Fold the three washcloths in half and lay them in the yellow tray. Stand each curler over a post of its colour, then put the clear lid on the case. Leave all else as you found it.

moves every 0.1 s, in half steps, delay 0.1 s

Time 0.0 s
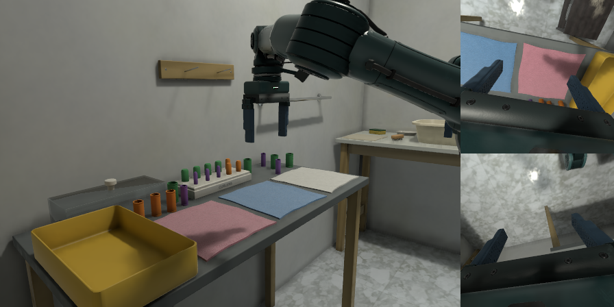C511 R677537501500600501428500430110e747494475 L519525431500600501429500430110e530483357

hold
B504500500
B515500500
B530500500
B543500500
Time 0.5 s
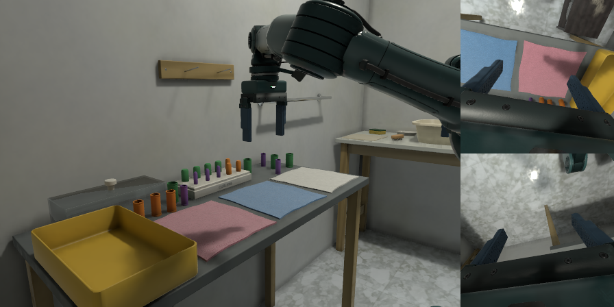C511 R675537503499600501428500430110e745494477 L516525434499600501429500430110e528483359

B553500500
B558500500
B557500501
B553500501
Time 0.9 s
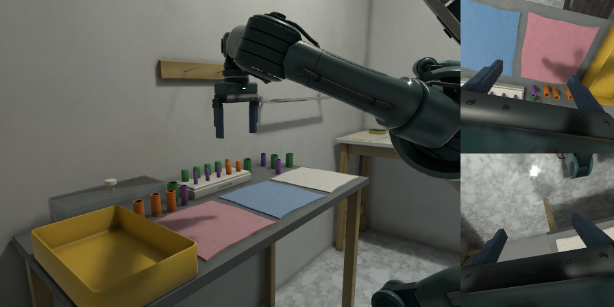C511 R658537521500600501429500430110e730494493 L499525451500600501429500430110e513483375

B546500500
B535500500
B520500500
hold
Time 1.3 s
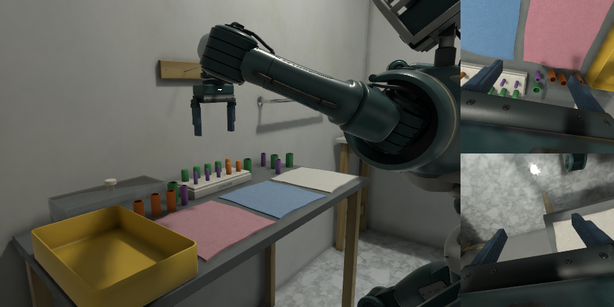C511 R644537535500600500429500430110e714494509 L485526465500600500429500429110e497483391

hold
hold
hold
hold
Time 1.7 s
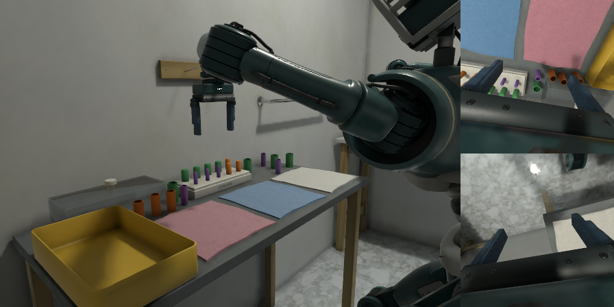C511 R645537534500600501429500430110e715494509 L486525464500600501429500429110e498483390

hold
R498500502500504500460 L504500502500498500460
R496502504500508500460 L507502507500498500460
R493502505500510500460 L513504512500496500460
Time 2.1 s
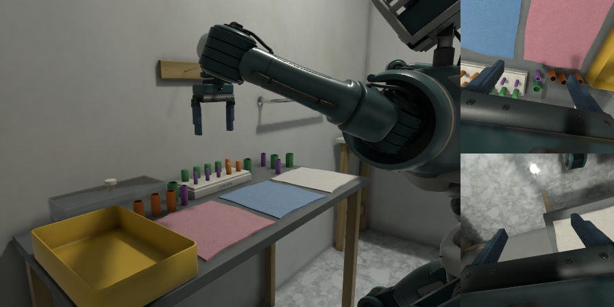C511 R644537535500600501427500431103e714494509 L486525464500600501430500429101e498483391

R491502507500514500460 L516504514500494500460
R491504509500520500465 L520504516500494500467
R489504511500522500500 L524504519500492500500
R484504512500526500500 L528506521500490500500
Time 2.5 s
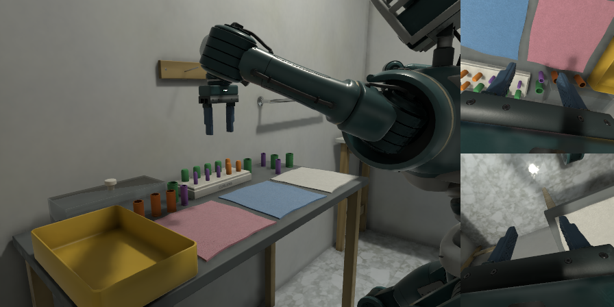C511 R642538537500600501418500443062e712496513 L491526468499600500434500425061e498482394

R484504514500530500500 L531508526500490500500
R482506514500532500500 L533508526500490500500
R482506516500534500500 L535508526500488500500
R482506516500536500500e481518526 L535508528500488500500
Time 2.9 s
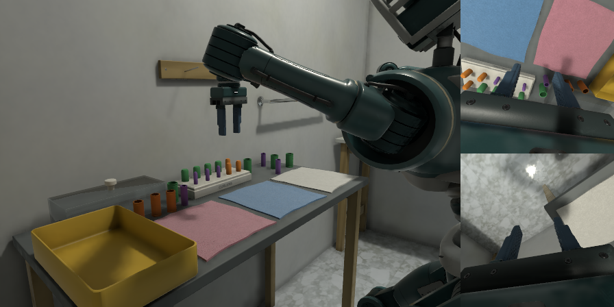C511 R639538539500600501408500461054e710499517 L497528473499600500439500421055e499482398

R482506516500536500500e484508520 L535510528500488500500
R482506514500534500500e484500516 L533510528500488498500
R482506514500534500500e485482510 L531508526500488498500
R482504514502534500500e487470505 L531508526500488500500
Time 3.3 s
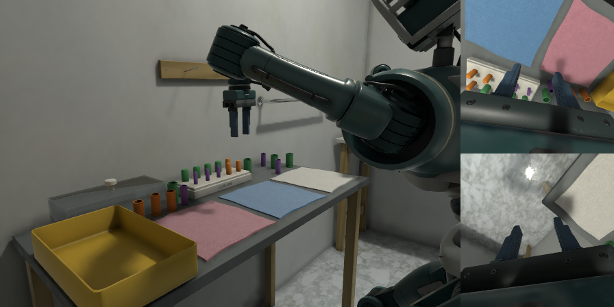C511 R635540543500600500401500488054e706501522 L505530480500600500447500415055e500481404

R482504514502534500500 L533508526500488500500e513488526
R482506514500534500500 L531508526500488500500
R484506514500536500500 L531508526502488500500
R484506514500536500500 L531510524500488500500
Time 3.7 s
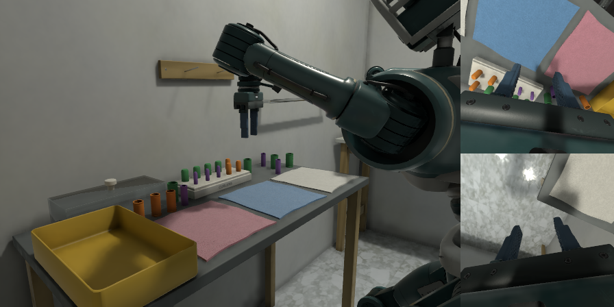C511 R631541546501600500401500514054e703493523 L512532485499600500455500411055e503479410

R484506512500534500500 L529510524500488500500
R484506512500534500500e485482506 L529508526500488500500
R484506512502534500500e483486508 L529508524500488500500
R484506514502534500500 L529510524500488500500
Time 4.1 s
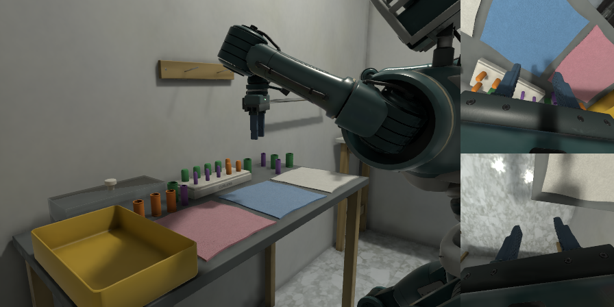C511 R627542549501600500410501543054e697486525 L520534491499600500465500406055e506478418

R484506512500534500500 L528510521500488500500
R485506510500536500500 L526510521500488500500
R485506510502536500500 L526510521500488500500
R485506510502534500500 L526510521500488500500
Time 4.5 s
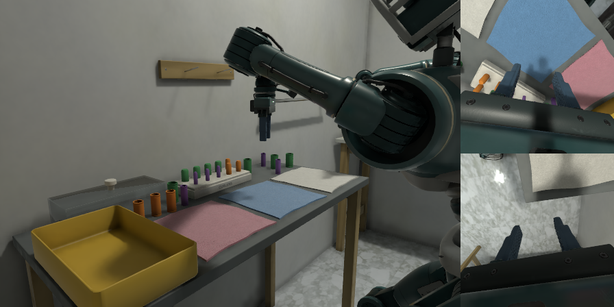C511 R623544552501600500425501566054e693481526 L526536496499600499474499403055e509478423

R485506510500534502500 L526510521502488500500
R485506510500534502500 L526508521502488500500
R487506511500534500500 L526508521500488500500
R487506511500534500500 L524510519500488500500
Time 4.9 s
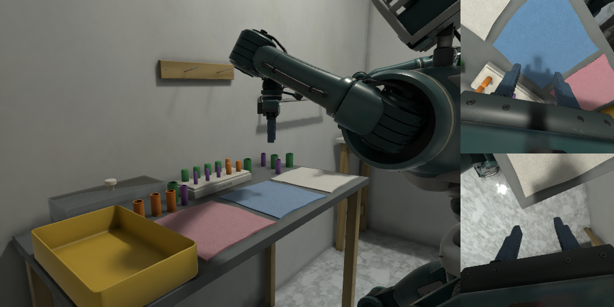C511 R620545554501600500445500583054e688477527 L531538501499600500483500401055e512479429

R485506510500534500500 L522512519500488500500
R485506508502534500500 L522510519500488500500
R487506509502536500500 L524510519500488498500e518498520
R487508509500536500500 L524510519500488498500
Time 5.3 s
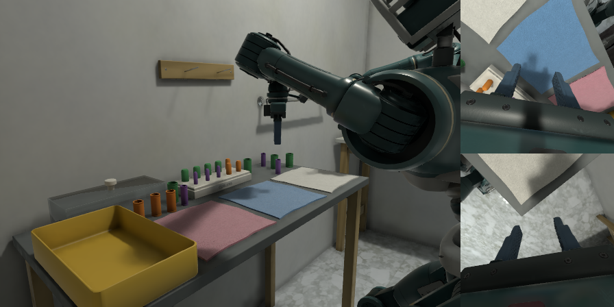C511 R617547556501600500469500595054e683474527 L537541505500600500492500400055e515479433

R487508509500534500500 L522510517500488500500
R487506509502534500500 L520510516500488500500
R487506507502534500500 L520510516500488500500
R487508507500534500500 L520510516500488500500
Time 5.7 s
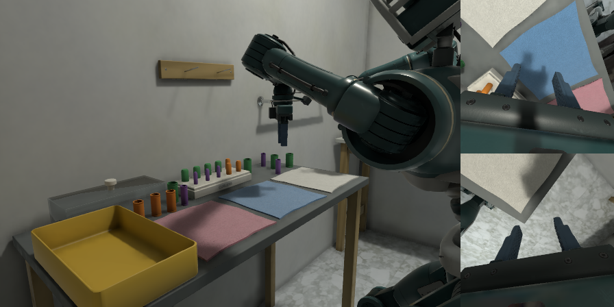C511 R614548557501600500492500600054e680472528 L541542508500600500501500400055e518479437

R487508507500534500500 L520512516502486500500
R487508507500534502500 L518512516502486500500
R487506507502534502500 L518510514500488500500
R487508507502536500500 L518510514500488500500
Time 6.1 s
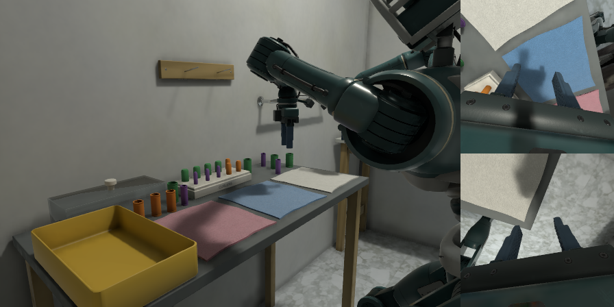C511 R611550559500600500522500598054e674469529 L546545512500600500512500401055e522481442

R487508505500536500500 L516510514500488500500
R487508505500534500500 L516512514500488500500
R489508505500534500500 L516512514500488500500
R487508507500534500500e485502506 L516512514500488500500
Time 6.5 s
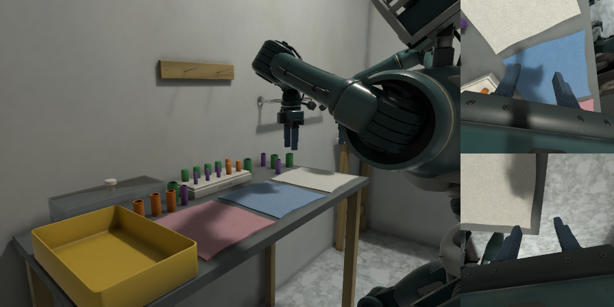C511 R608552560500600500547500588054e669468529 L549548515500600500521500402055e525482445

R487508505500534500500e493510509 L515510512500488500500
R490508503500534500500e491506507 L515510512500488500500
R489508505502534500500e486498502 L515510512500488500500
R489508505502534500500e487502505 L513512512500488500500
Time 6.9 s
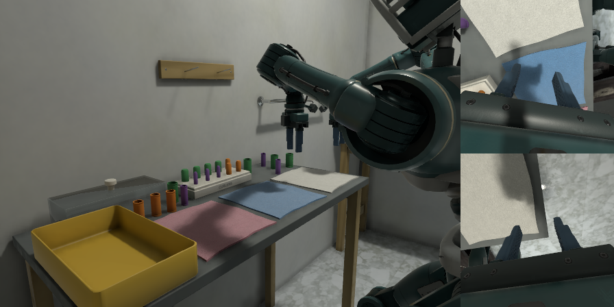C511 R606553561500600499567500575054e668469530 L552550518500600500529500404055e528483447

R490508503500536500500e495512509 L513512512500488500500
R490510503500536500500e497514512 L513512510500488500500
R490510503500534500500e491506507 L513512510500488500500
R488508501500534500500e486500502 L511512509500488500500
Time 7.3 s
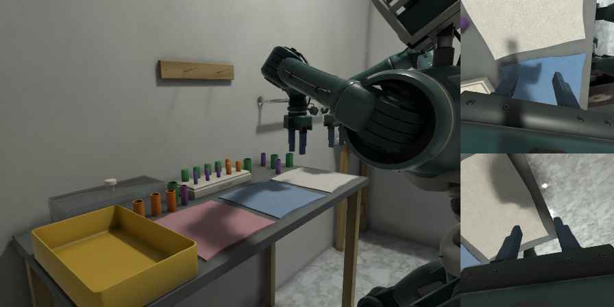C511 R603556562500600499586500551054e665471532 L555553520500600500539500408055e531485451

R488508501502534500500e489504505 L511512509500488500500
R490508501502534500500e495510507 L511510509500488500500
R492510501500534500500e493508507 L511510509500488500500
R490510501500536500500e493508507 L509512507500488500500
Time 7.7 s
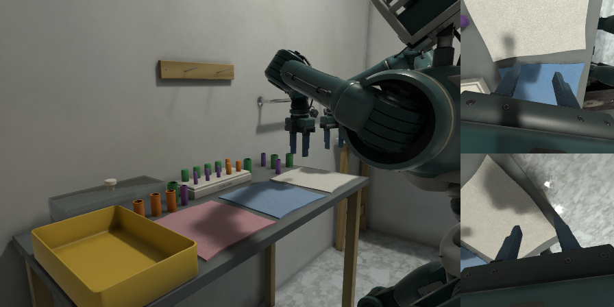C511 R601557562500600500595500530054e663472533 L558555522500600499546499411055e533486452

R490510501500536500500e495512507 L507512507500488500500
R490510501500534500500e493508505 L507514507500488500500
R490508501502534500500 L509514507500488500500
R490508501502534500500e492502503 L507512507502488500500
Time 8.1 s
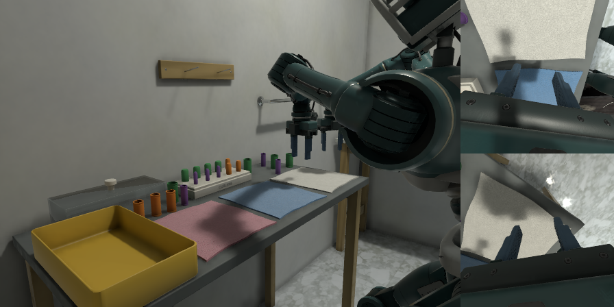C511 R598560562500600500600500500054e660473535 L560558524500600499555499417055e536489455

R492510499500534500500e497512508 L507510507502488500500
R492510499500534500500e495508505 L507512505500488500500
R492510499500534502500 L505514505500488500500
R492510497500534500500e492504503 L505512505500488500500
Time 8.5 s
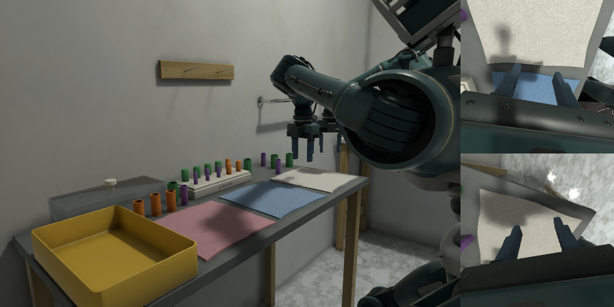C511 R597562562500600500597500477054e660475536 L561560525500600500562500422055e537489456

R492510497500534500500e495510505 L505512505500488500500
R492510499502534500500e494506503 L504512504500488500500
R492508499502532500500 L504512502500488500500
R492508497500528500500 L504510502500490500500
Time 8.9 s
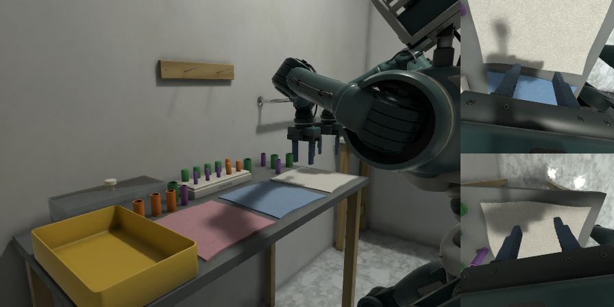C511 R595564561500600500586500450054e657476537 L562563526500600500570500429055e538491457

R494508497500524500500 L502508502500492500500
R496506498500520500500e498502502 L502508500500494500500
R496504498500516500500 L500506500500494500500
R498504500500512500500e504510504 L500504500
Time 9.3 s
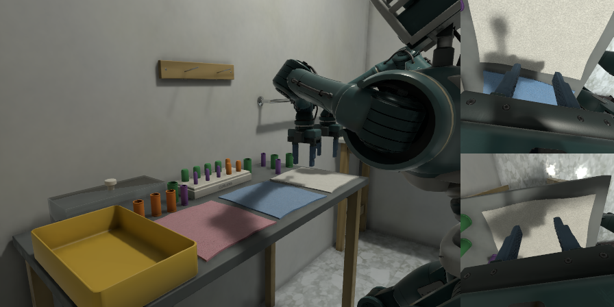C511 R594565561500600500578500437054e656475537 L563565526500600500573500432055e539492457

R498502500500508500500 L500504500500498500500
hold
R500500500
hold
hold
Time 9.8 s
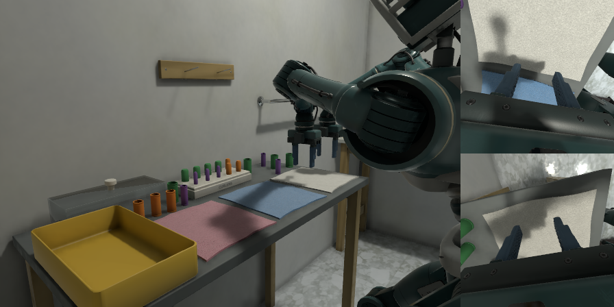C511 R593566561500600500575500434054e656477537 L563566526500600500574500433055e539492457

hold
R500506500 L500506500
R500512500 L500512500
R498520500 L498518500e496514504
R498524498e497512508 L498522500e494522503
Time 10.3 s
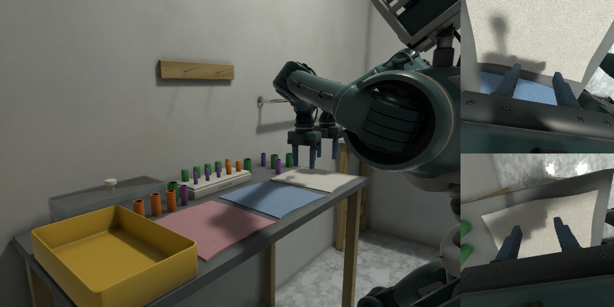C511 R593568561500600500575500434054e656477538 L562567526500600500574500433055e539493458

R498524498500502500500 L498524502e496520504
R498524500 L498526500e498516504
R498524500 L498526500
R498526500 L496526500500500502500
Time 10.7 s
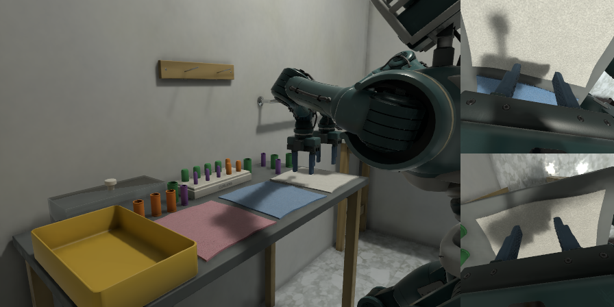C511 R593574560500600500574500433054e653480539 L562574526500600500574500433055e538498458

R498526500 L496524500
R498524500 L498524500
R498518498 L498520500
R498514498 L498514500e494512497
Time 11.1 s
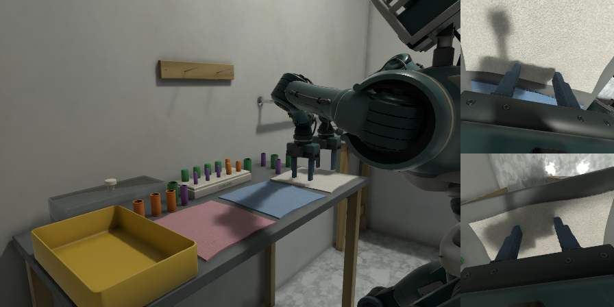C511 R592578560500600500574499433054e652482540 L561578526500600500574500433055e538500459

R500508500 Le494512499
L500502500
hold
hold
hold
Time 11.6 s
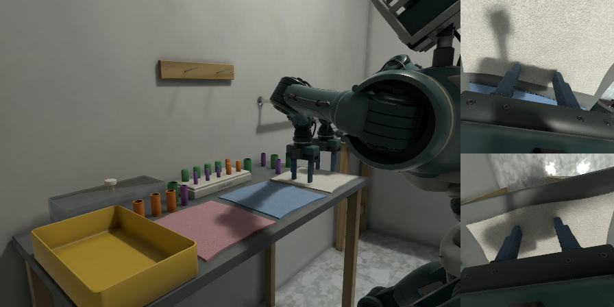C511 R592580560500600500574500433054e651483540 L561580526500600500574500433055e537502459

hold
R500502500 L500502500
R500504500 L500504500
R500506500 L500506500
R500506500 L500506500
R500508500 L500506500
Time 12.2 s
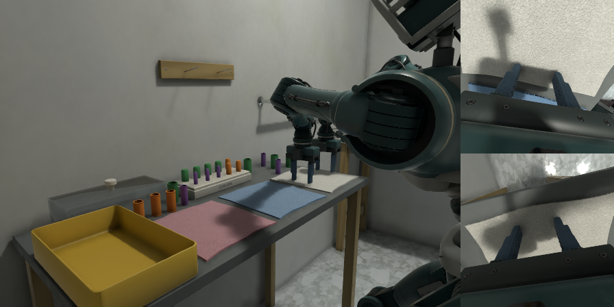C511 R592581560500600500574500433054e650483541 L561581526499600500574500433055e537503459

R500508500 L500506500
R500506500 L500506500
R500506500 L500506500
R500508500 L500506500
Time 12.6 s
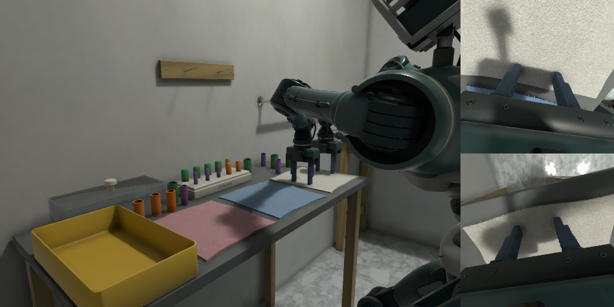C511 R592582560500600500574500433054e650484541 L561582526499600500574500433055e537504459

R500508500 L500508500
R500508500 L500508500
R500508500500500500500
hold
hold
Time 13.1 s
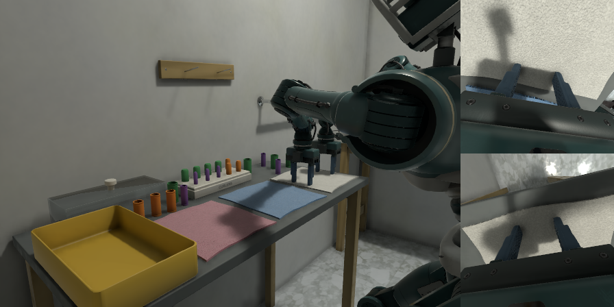C511 R592583560500600500574500433054e650484541 L561582526499600500574501433055e538504459

hold
R500506500
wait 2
R500506500500500500493 L500508498500500500493
hold
L500506500
R500508498 L500506500
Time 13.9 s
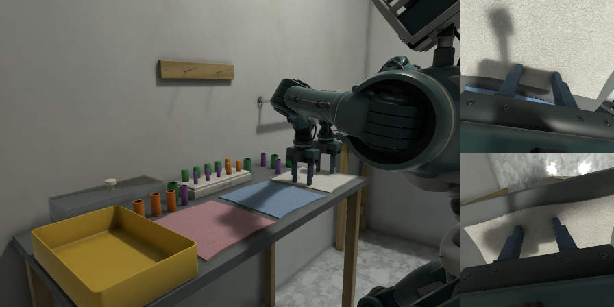C511 R592583560500600501574500433049e650484541 L561582526499600501574501433049e537504459

R500508498498500500494 L500506500498500498494
L500508500
hold
R502506500 L500506500500500500500
R502508500500500500493 L500506500500500500494
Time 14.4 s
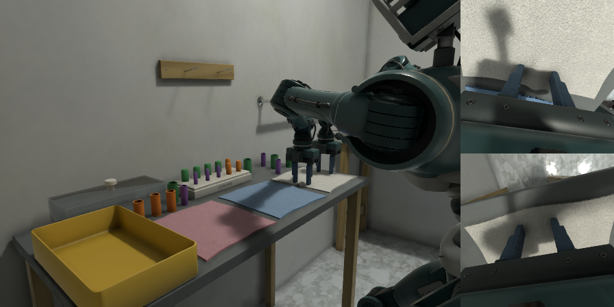C511 R592583560500600500574500433044e650484541 L561582526500600500574500433044e537504459

hold
hold
L502508498
R502506500498500500494 L502508498498500500493
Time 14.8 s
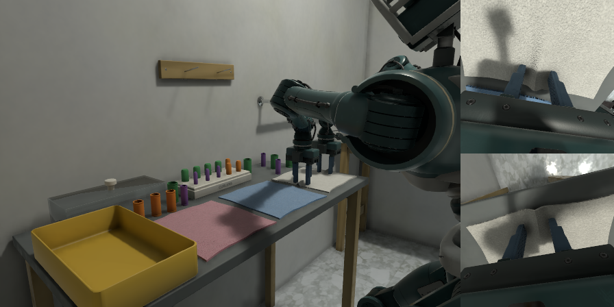C511 R592583560500600500574501433039e650484541 L561582527500600500574501433039e537504459

hold
R502508500
L500506500
R502508500500500498494 L500506500500500500494
hold
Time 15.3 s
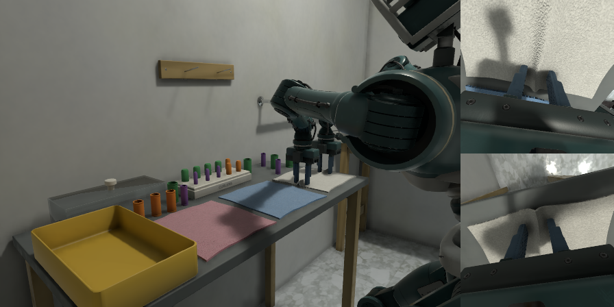C511 R592583560499600500574500433030e650484541 L561582527499600500574501433030e537504459

L500508498
hold
R502508500500500500493 L500506500498500500494
hold
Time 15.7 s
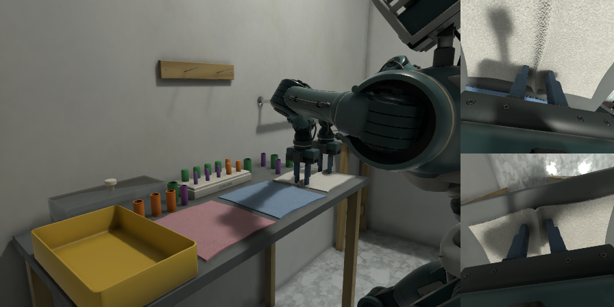C511 R592583560500600500574501433024e650484541 L561582526499600500575501433024e537504459

hold
L500508498
R502508500498500500493 L500508498500500498493
hold
hold
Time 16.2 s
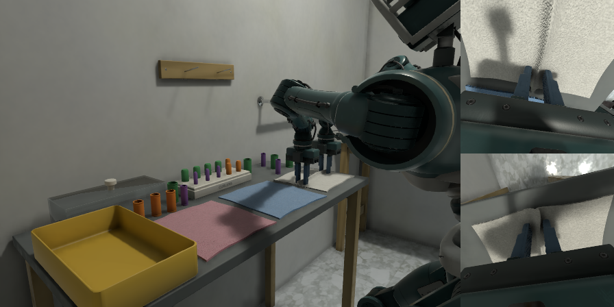C511 R592583560499600500574500433019e650484541 L561582526500600501575501433019e537504459

R500502502 L500502502500500500500
hold
L500502500
R500502500500500500503 L500502500500500500503
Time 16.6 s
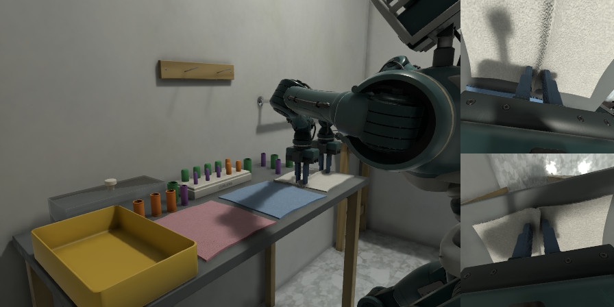C511 R592582560500600500574500433018e650484541 L561582527500600501575501433018e537504459

hold
hold
R502504500500500500490 L500502500500500500490
R500504500500500500490 L500504500500500500490
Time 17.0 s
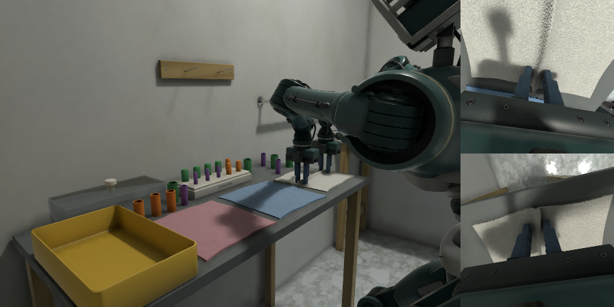C511 R592582560499600500574500433019e650484541 L561582527500600501574501433020e537504459

R500504500 L500504500500500500490
hold
R500506500500500500497 L500504500500500500497
R500506500500500500497
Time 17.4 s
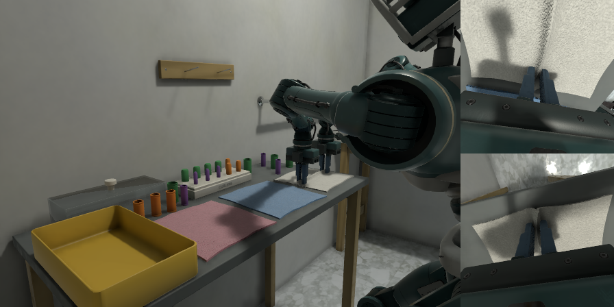C511 R592582560499600500574500433011e650484541 L561582527500600501574501433007e537504459

hold
hold
L500504500498500500497
hold
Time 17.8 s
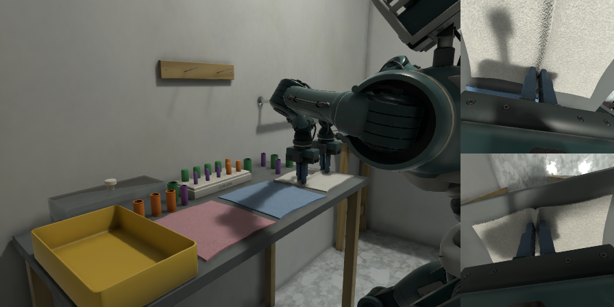C511 R592582560499600500574501433009e650484541 L561582526500600501574501433005e537504459

R500504500
L500506500
hold
R500506500500500500497 L500504500500500500507
R500506500500500500497
hold
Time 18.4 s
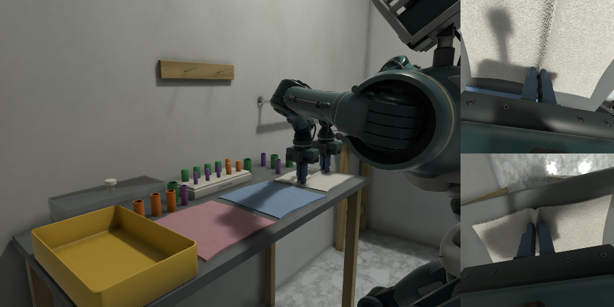C511 R592583560500600500574501433005e650484541 L561582526499600501574501433005e537504459

L500504500500500500490
L500506500
R500504502500500500490
L500504500
